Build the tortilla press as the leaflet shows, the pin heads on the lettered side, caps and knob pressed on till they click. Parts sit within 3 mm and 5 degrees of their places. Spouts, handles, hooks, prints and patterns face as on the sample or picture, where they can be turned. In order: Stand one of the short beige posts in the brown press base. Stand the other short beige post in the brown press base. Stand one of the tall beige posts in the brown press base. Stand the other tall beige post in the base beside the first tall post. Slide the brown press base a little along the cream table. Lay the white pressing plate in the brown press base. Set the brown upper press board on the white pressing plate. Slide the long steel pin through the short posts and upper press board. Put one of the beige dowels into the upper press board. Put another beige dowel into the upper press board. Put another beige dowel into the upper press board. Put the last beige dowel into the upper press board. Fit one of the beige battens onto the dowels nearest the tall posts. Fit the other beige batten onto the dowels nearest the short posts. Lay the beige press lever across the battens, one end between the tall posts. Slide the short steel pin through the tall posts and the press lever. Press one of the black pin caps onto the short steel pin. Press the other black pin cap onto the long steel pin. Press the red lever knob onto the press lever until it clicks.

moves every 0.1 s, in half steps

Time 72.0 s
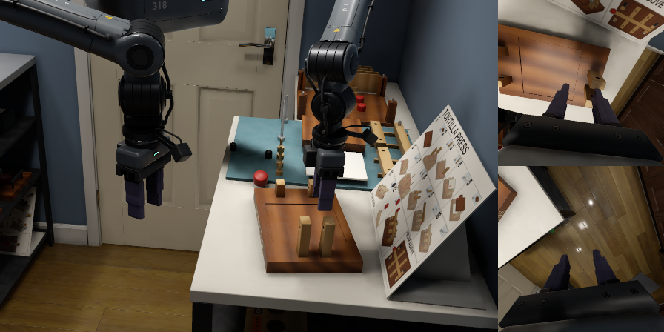C527 R461643486500600500455500411044e393547484 L548657526500600500509500400044e562553587

L572518575e561490564
L571526573
L569538571
L563552566
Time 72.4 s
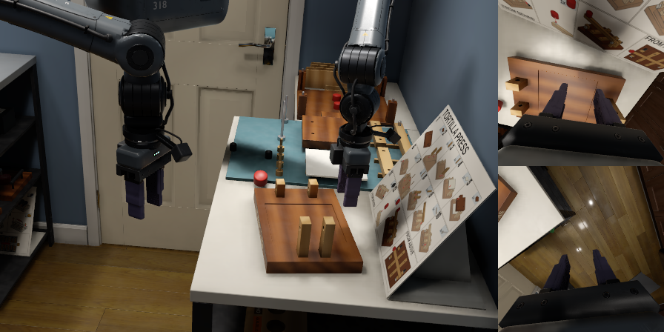C527 R461643486500600500455500411044e393547484 L564664542500600500509500400050e574553601

L556562558
L539568539
L522568522
L507562510
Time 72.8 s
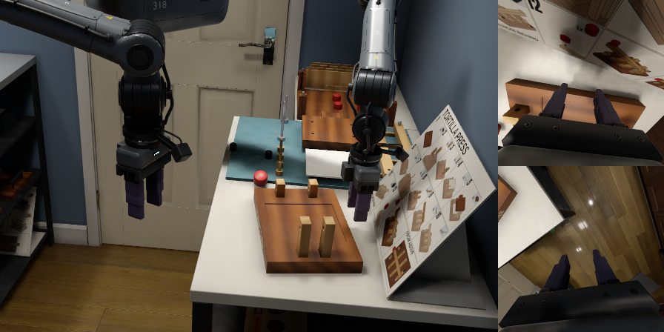C527 R461643486500600500455500411044e393547484 L571678549500600500509500400050e578561607

L502556502
L500546498e487528489
L498536500e489518489
L494518498
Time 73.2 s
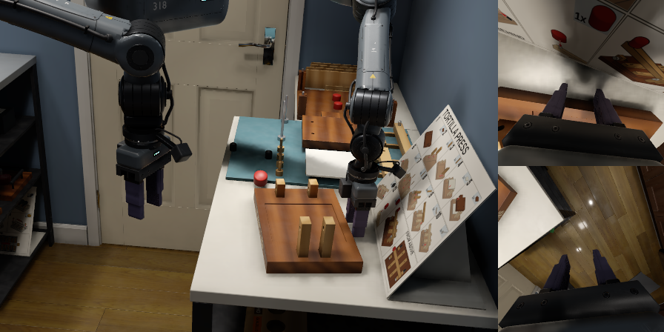C527 R461643486500600500455500411044e393547484 L571688550500600501509501400050e575568605

L488506499
L482500497
L478500498
L470500496
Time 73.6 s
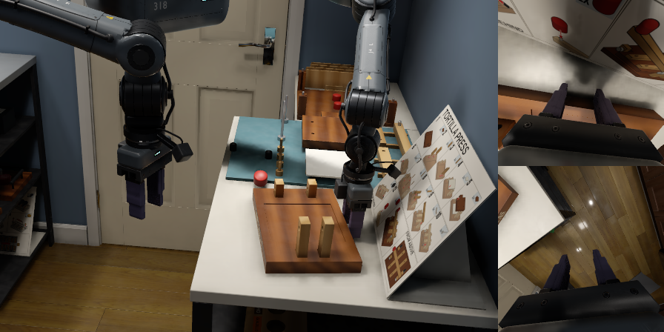C527 R461643486500600500455500411044e393547484 L568688549501600500509500400050e574568604

L464500497
L464502497
L468502496
L474502498e498510502
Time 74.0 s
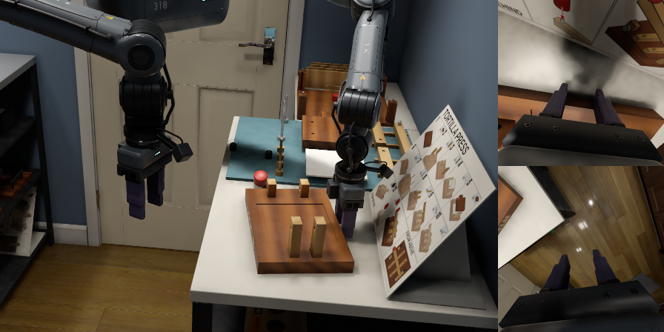C527 R461643486500600500455500411044e393547484 L564688549501600500509500400050e574569603

hold
hold
hold
hold
L496488498
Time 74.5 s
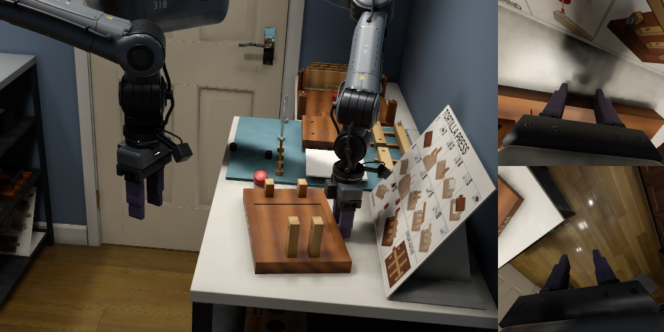C527 R461643486500600500455500411044e393547484 L563688549501600500509500400050e574570604

L498472498500500502500
L502450498
L504432498
L502422500
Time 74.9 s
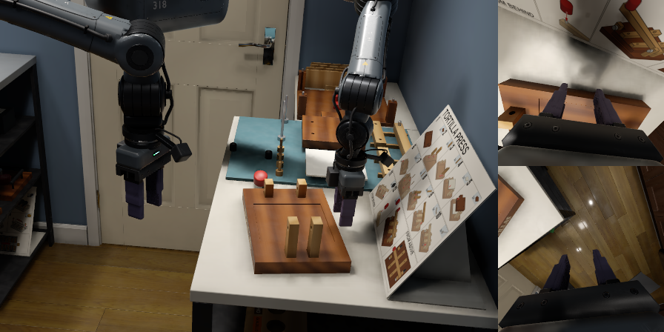C527 R461643486500600500455500411044e393546484 L563678548500600500509500400050e577563606

L500422500
L500440500
L500462500e504472506
L498482500e500480500
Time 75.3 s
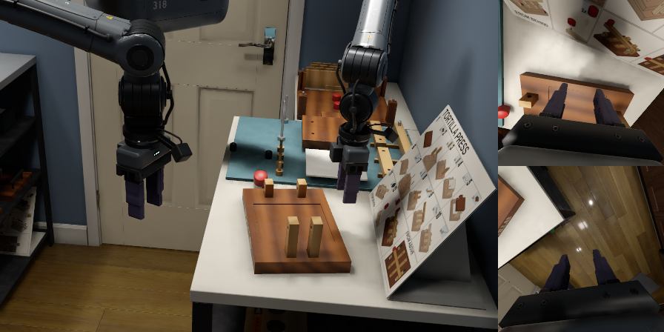C527 R461643486500600500455500411044e393546484 L563664549500600500509500400050e579555608

Le500496498
L500500502
hold
hold
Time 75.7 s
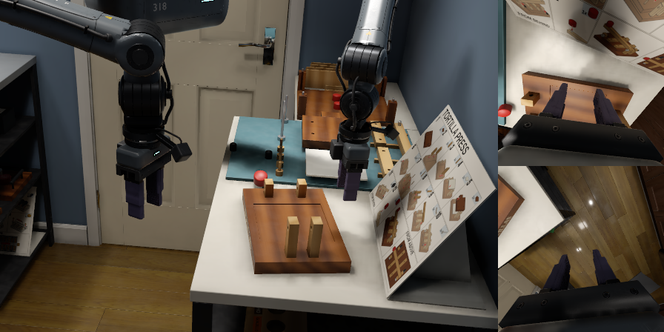C527 R461642486500600500455500411044e393547484 L563663549500600500509500400050e579554609

B498506500
B494517500
B489529500
B485539500
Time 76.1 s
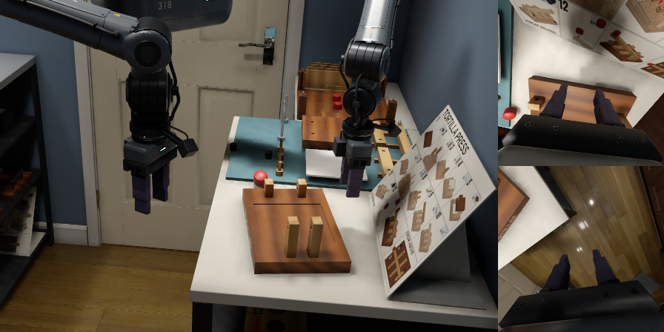C527 R464642492500600500455500411044e396547491 L566664555500600500509500400050e582554615

B482547500
B479553500
B478557500
B478558500
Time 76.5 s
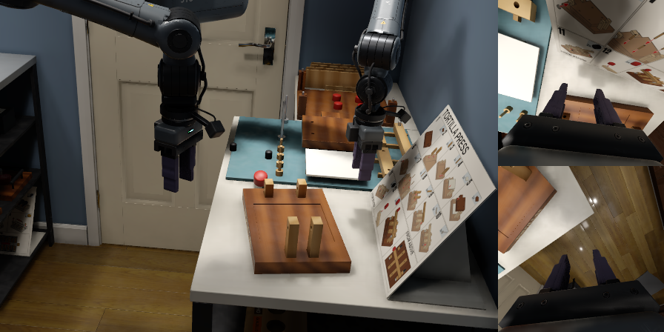C527 R475643515500600500455500411044e407547513 L577664577500600500509500400050e593554637

B478557500
B479554500
B481548500
B485540500
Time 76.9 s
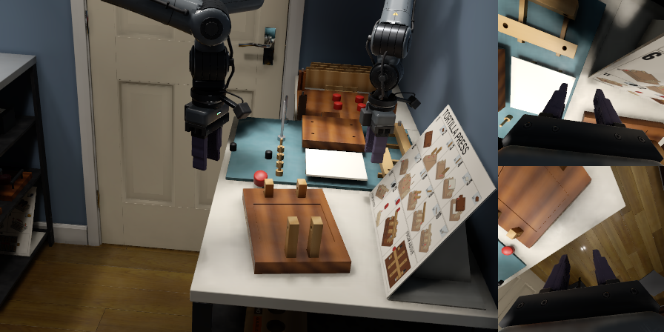C527 R485643536500600500455500411044e418547536 L587664598500600500509500400050e604554660

B489530500
B492519500
L498500496 B496508500
hold
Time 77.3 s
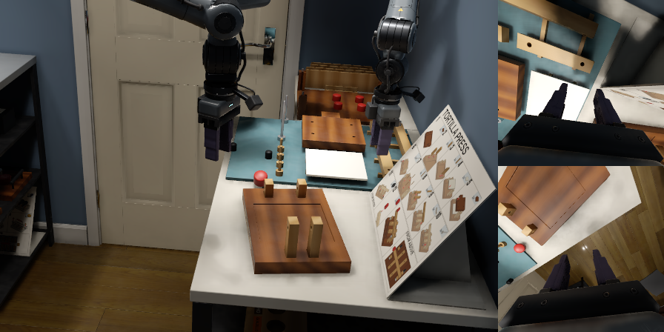C527 R491643547500600500455500411044e423547545 L593664610500600500509500400050e609555670

hold
hold
hold
hold
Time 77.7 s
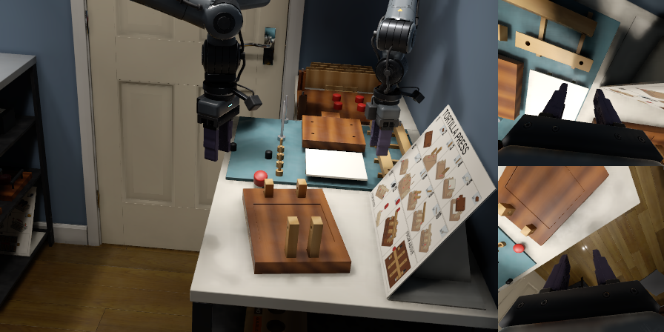C527 R490643547500600500455500411044e423547545 L593664609500600500509500400050e609555669

R509502511500504500500 L498500502500494500500
R520506527500510500497 L496500506500486500492
R536512550500518498500 L497500512500476502500
R549516567500524498500 L495500516500468502500
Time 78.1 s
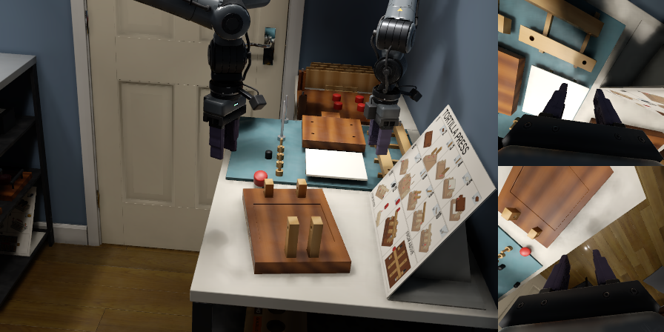C527 R495644553500600500448500415044e427548544 L592663610499600500520500402048e610555671

R556518576500526498500 L495500520502464502500
R558518578502528498500e580508492 L493498519502462502500
R558518580502530498500 L493498519500462502500
R558518580502530498500 L493500519500462502500
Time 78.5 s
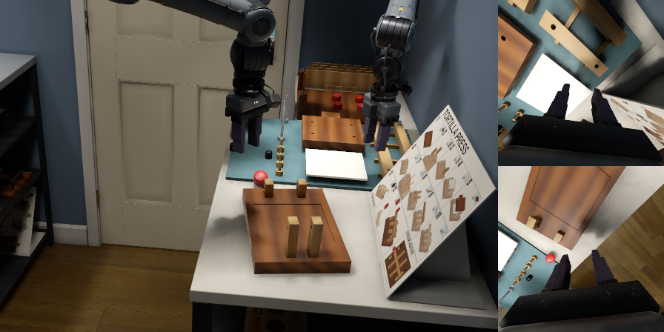C527 R507648570501600500431501428041e445551542 L590663615498600500547501412042e612558675

R558518580502528498500 L493500521502462502500
R558518578500528498500 L491500519502464502500
R558518578500530498500 L493498519502464502500e505504514
R558518580502530498500 L493500519502462502500e505502514
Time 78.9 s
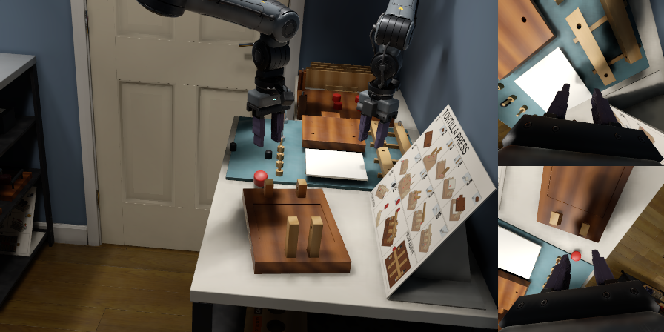C527 R520652587503600500416502445041e466556545 L589663619496600501570503429042e613559679

R558518580502530498500e591522532 L493500519502462502500
R556518580502530498500e595502539 L493500521502462502500
R558516580502528498500e594502547 L493498519502462502500
R560518576502528498500e584520552 L495498516502464502500
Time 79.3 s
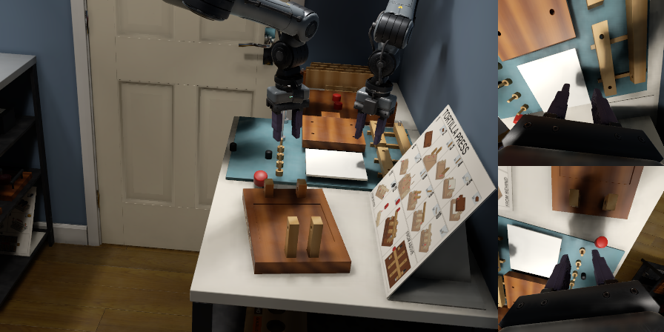C527 R533656605504600500406504465041e487558554 L588663623495600501588505452042e615561683

R558520578502530498500e576528555 L491500519502464502500
R556518580502530498500 L493504519502464500500
R556518578502528496500 L495518516502470500500
R553524570502526498500 L495534510502478502500
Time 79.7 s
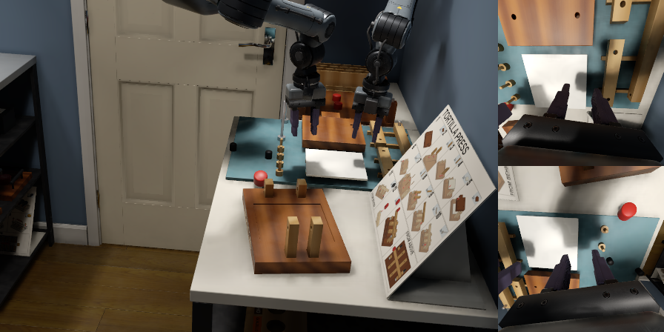C527 R546660623506600500401506487041e503565567 L586665627494600501597506477042e615563687

R536538550502518498500 L496540506500488502500
R520548529500510498500 L500536502500496500500
R507546510 L500522500
R502534502
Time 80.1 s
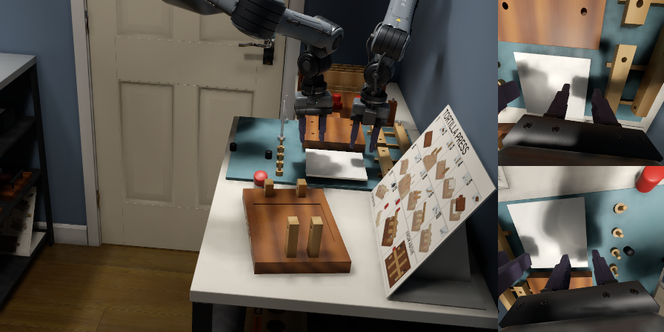C527 R552670630507600500400507497041e508573575 L586672628493600502598507483042e615568687

R500518498
hold
hold
hold
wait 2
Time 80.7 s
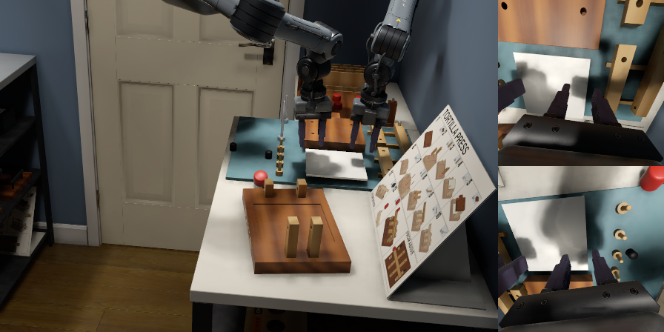C527 R552672630507600500400507496041e508574575 L586672628493600502598507482042e615568687

R502512498 L500512498
R502526498 L498526496500498500500
R500536500 L496538498
R502540500 L496542498e491520489
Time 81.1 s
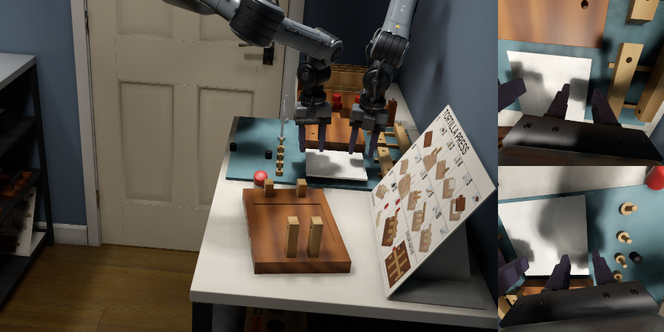C527 R552677630507600500400507496041e508577576 L586677627493600502598507483042e614571685

R508532499 L492532501e493512490
R512518499 L488518499
R514508499502500498500 L486510501500500502500
R512500497 L486504503
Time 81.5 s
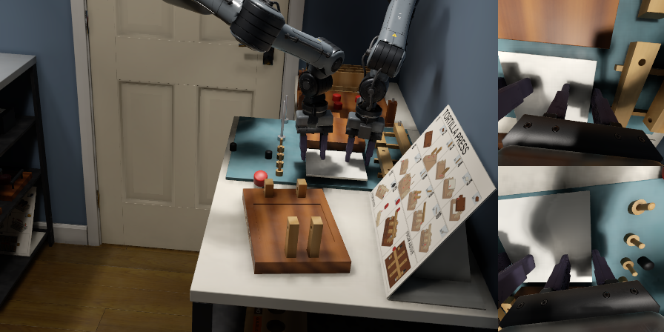C527 R554682630507600501400507496042e508579578 L584682627493600502598507483043e612573684

R512500497500502496500 L486504503500500504500
R512500497
hold
hold
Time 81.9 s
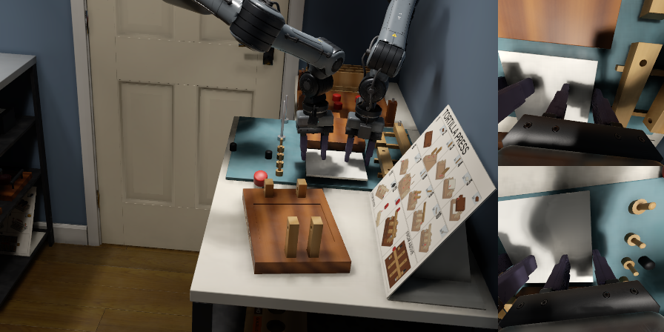C527 R554682630507600500400507497044e508579578 L584682627493600501599507484044e612573684

R510490497 L488494503
R510478497 L488482503
R512458497 L488462501
R512444499e505462488 L490448501
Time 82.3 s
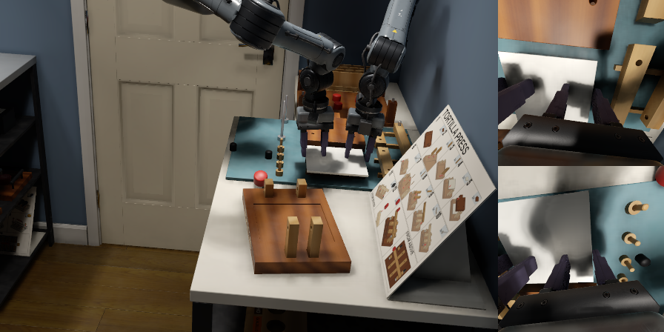C527 R554679630507600500400507497044e508577577 L584679628493600501599507484044e613571685

R512436499500498496500 L490440499
R510438499 L490442501
R510452499 L488456501
R510470499 L488474501
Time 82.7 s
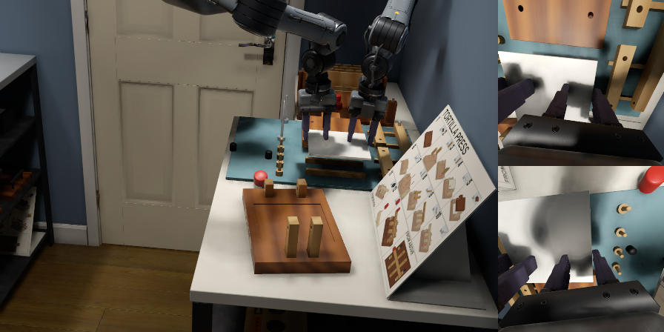C527 R554666630507600500400507497044e509570575 L584666627493600501599507484045e615565687

R510484499 L488488501
hold
hold
B500499500
B502493500
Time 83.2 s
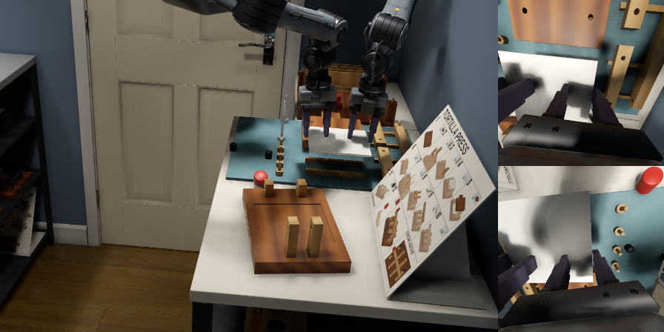C527 R554664630506600500400506497044e509569574 L584664627493600502599507484045e615565687

B507483500
B511472500
B515462500
B518453500
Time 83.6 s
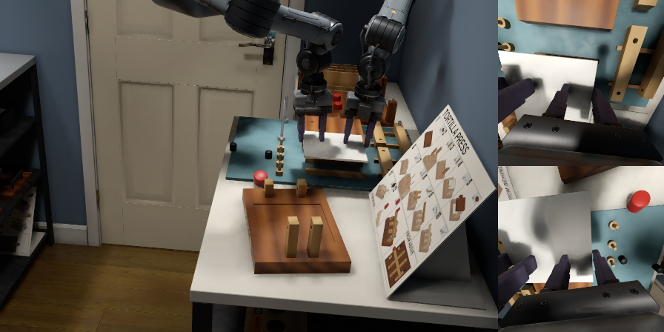C527 R549664619506600500400506497044e504569564 L578664617493600502599507484045e610565676

B520447500
B522443501
B523441501
B522443500
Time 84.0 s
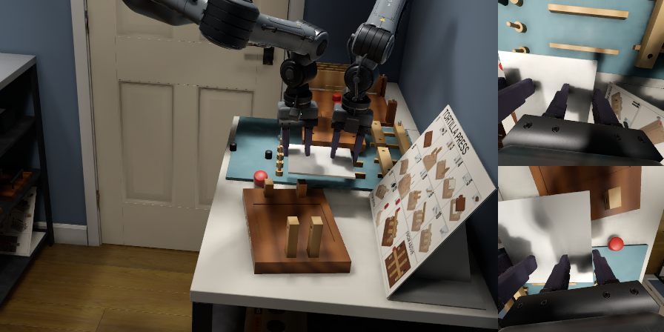C527 R537664595506600500400506497044e492569540 L567664593493600501599507485045e598565652

B521447500
B519452500
B515460500
B511470500
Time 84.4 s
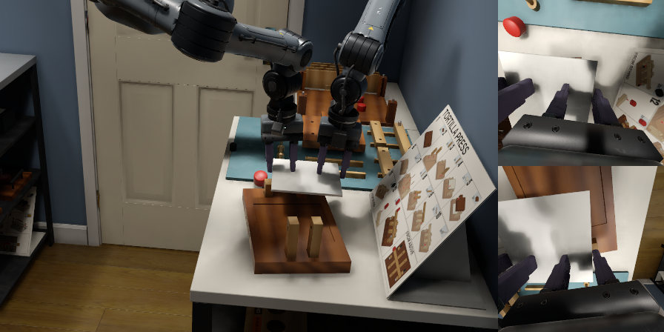C527 R527664573506600500400506497044e482569519 L556664571493600501599507485045e588565631

B507481500
B503492500
hold
hold
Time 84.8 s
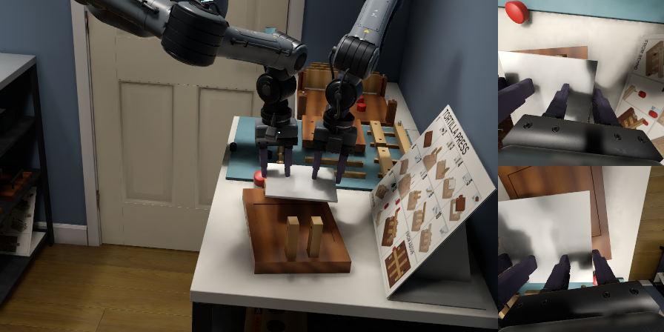C527 R524664569506600500400506497044e480569514 L554664566493600501599507485045e586565626

R510496497 B500499500
R507496487500498496500 L485498493500500504500
R502496476500494496500 L483498483500498504500
R499502458500488496500 L478506470500492504500
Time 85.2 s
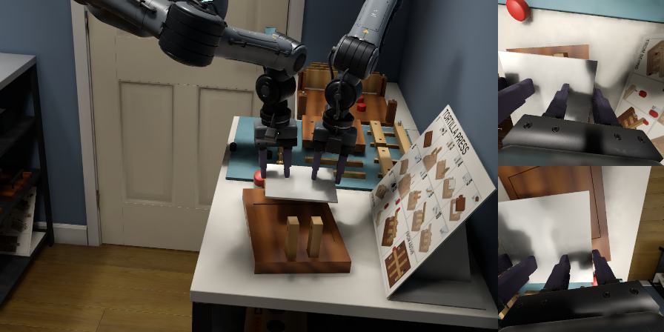C527 R524664567506600501400506496044e478569512 L554664566493600501599507486045e585565625

R496512440500484496500 L473514456500486504500
R493524428500482496500 L468528446500484504500
R493534428500482496500 L468538448498486504500
R499542452500486496500 L473544464498492504500
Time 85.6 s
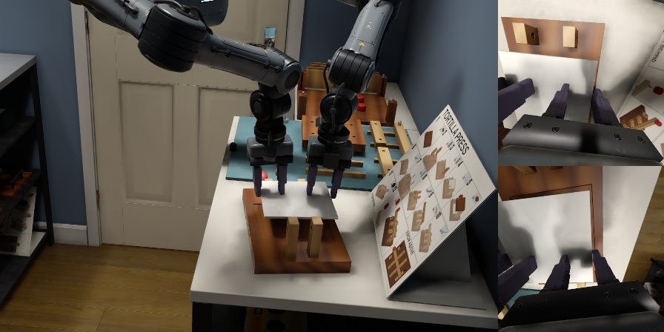C527 R520669554506600501401506484044e470569504 L550669556493600501600507497045e580570616

R505542480 L483546483500496502500
R510532497 L488536495
R510520501 L488524497498502504500
R512508501 L488512497
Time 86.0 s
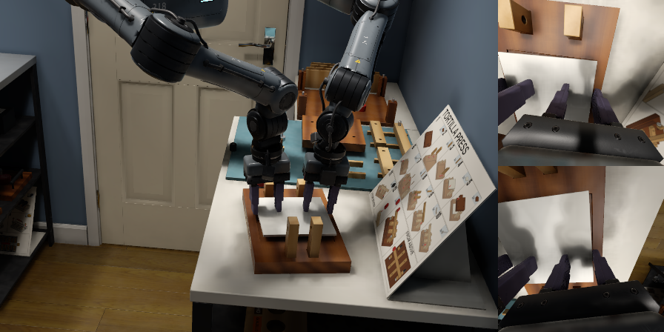C527 R519678550506600502402506480044e468573504 L549678553493600500600507501045e578575613

hold
hold
hold
R510500503502502494500 L488504495500506504500
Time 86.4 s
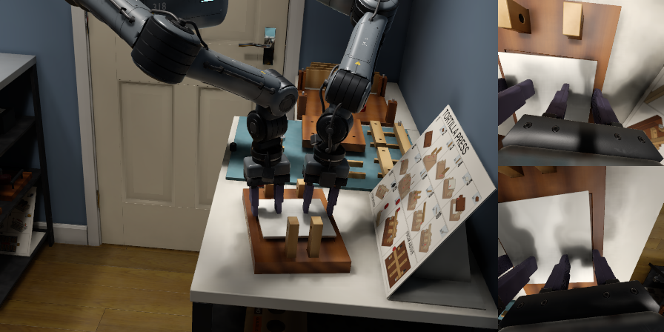C527 R519679550506600501402506481044e468574504 L549679553493600500600507501045e578575613

R510506503502504494500 L488508495500508504500
R508508501500502496500 L486512495
R510506503 L488510497
R508502503 L492504497498504502500
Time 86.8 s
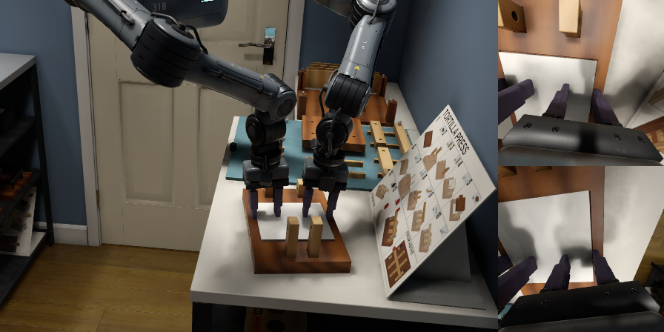C527 R519681550506600501402506482043e468575504 L549681552493600501600507499044e577576612

R504498502 L496500498
R500498500500500498500 L498500498
R498496500 L502498500
R498496500 L504498500500500500500e502492498
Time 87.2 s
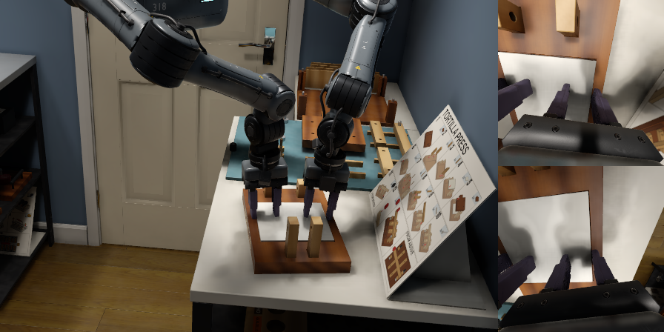C527 R518681550507600501402507483041e468576504 L549681552492600500600508498042e577576612

R498498500500500500500 L504498500
R498500500
hold
hold
hold
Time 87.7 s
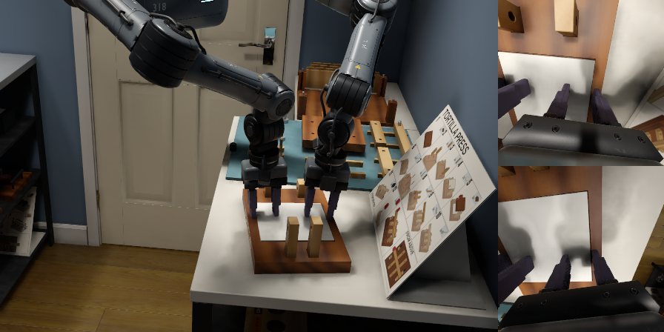C527 R518681550507600501402507483041e468576504 L549681552493600500600507498042e577575612

R498486500e502484496 L502490500500502500500
R496470500 L504478500
R496450498 L506462500
R496440500 L504454502
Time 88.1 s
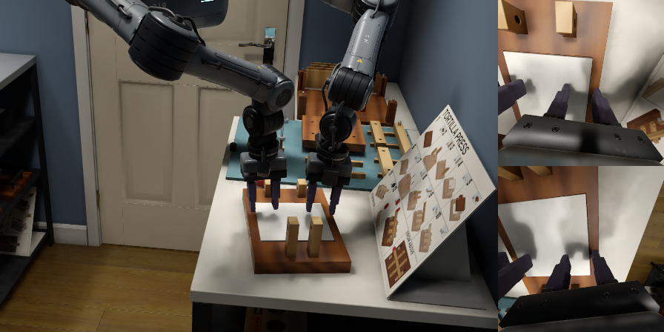C527 R517674550507600501402507483041e467571502 L550676552493600500600507497042e578573612

R498448498 L502460500
R500464500 L500472500
R498482500 L498486502
R500494500
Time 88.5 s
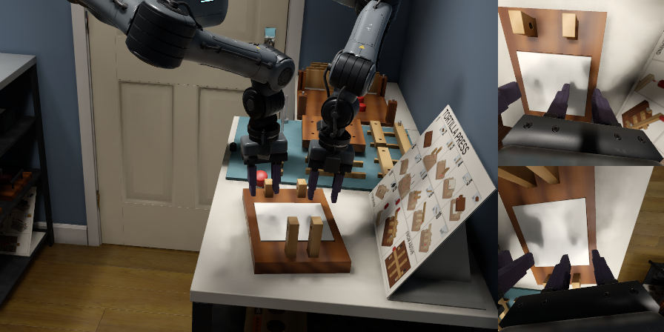C527 R517666550507600501402507483041e467566500 L550670552493600500600507497042e580570614

hold
hold
hold
hold
B498505501
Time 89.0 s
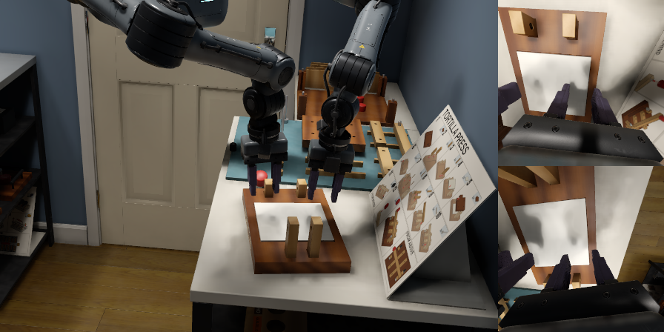C527 R517666550507600501402507483041e467566500 L550670552493600500600507497042e580570614

B493512504
B488521506
B483529509
L502500502 B479536511
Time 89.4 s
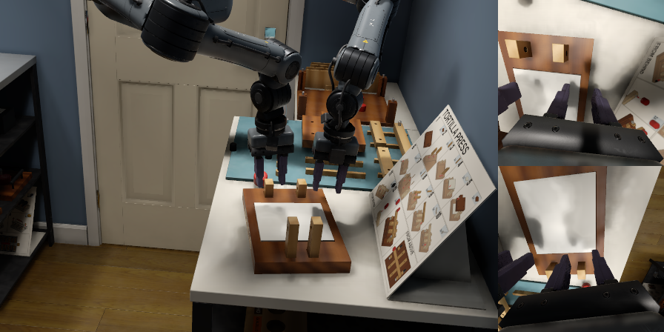C527 R522666563507600501402507480041e472566510 L555670566493600500600507499042e582570625

B475542513
B471547514
B469552516
B467555517
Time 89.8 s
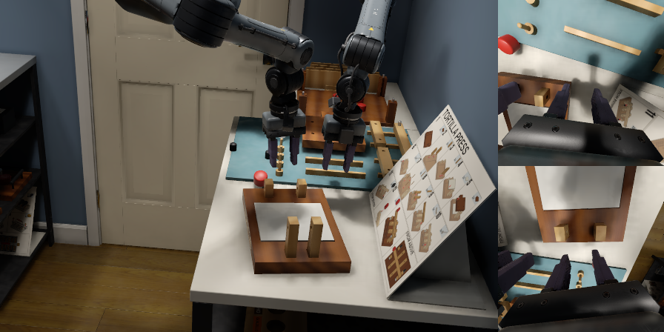C527 R531666590507600502403507476041e483566534 L564670595493600500600507504042e588570654

B466556517
B465557518
B466557518
B467555517
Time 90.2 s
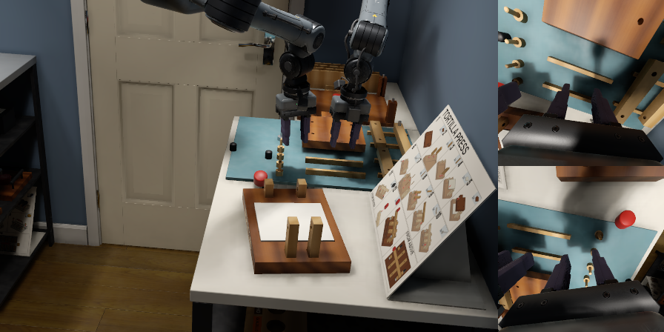C527 R540666624507600502405507471041e495566564 L573670630493600500599507509042e594570690

B469552516
B471547515
B474542513
B478536511
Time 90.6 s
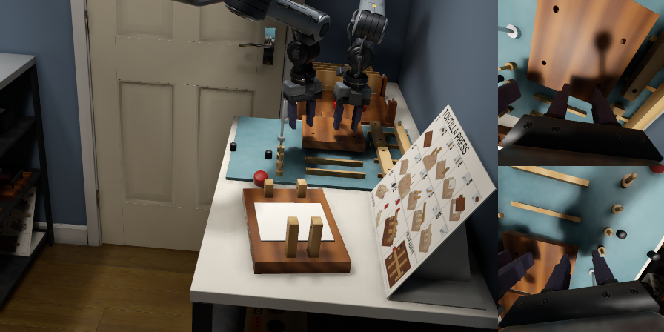C527 R546666651506600502406507466041e504566591 L579670658493600499599507514042e597570721

B483529509
B488521506
L500500496 B493513504
B497506502
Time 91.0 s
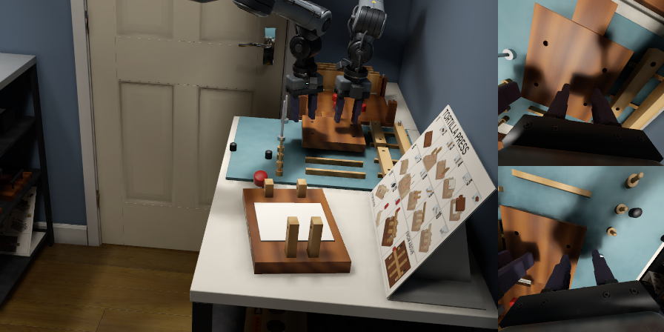C527 R548666661506600502407507465041e508566603 L581670670493600499599507515042e598570735

hold
hold
hold
hold
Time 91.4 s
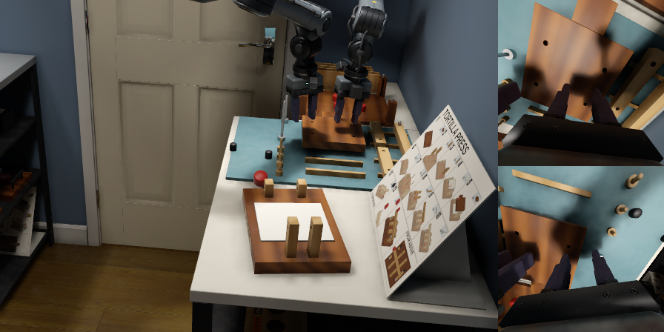C527 R548666661506600502407507465041e508566603 L581670669493600499599507515042e598570735

R503496510500504498500 L504496504500504502500
R506492522500510498505 L511490509500510502504
R511486541502520496500 L523480516500518504500
R514482555502526494500 L530472524501526508500
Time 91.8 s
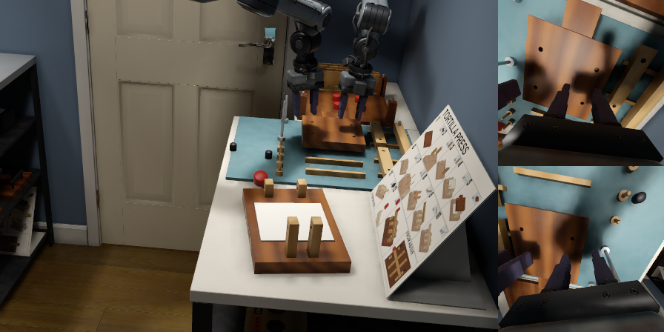C527 R550663667509600502404510475041e510567606 L584666672490600500599510505042e599568737

R517478563501530492500 L534468528501530508500
R517480563501530492500 L534472528501530508500
R511504547502524494500 L528494520500524506500
R508530529500516496500 L519518515500516504500
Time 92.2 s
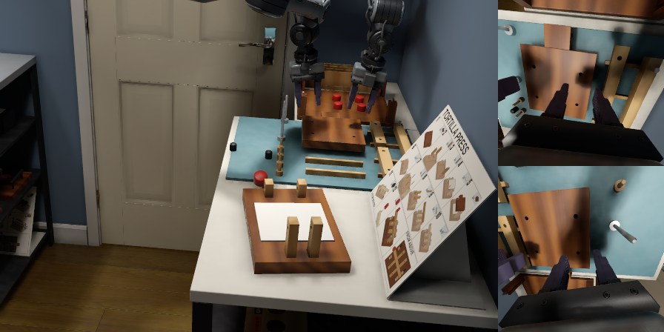C527 R553662679515599501401515495046e516569615 L591663677485599503598515485046e600563741

R503538514 L509530507
R500530506 L502528502500502502500
R500516500 L500516498
hold
